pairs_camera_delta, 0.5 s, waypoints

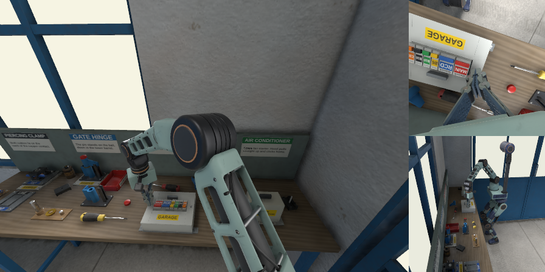R -242 286 644, 1 88 47, -86 25 -44, 0. Base. Camera 1505, 0 -89 -46

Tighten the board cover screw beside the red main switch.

position x=+0 y=+11 z=+6 rotation rx=-0.1 ry=+17.5 rz=+9.2 | base forward=+0 left=+0 turn_left=+0.0
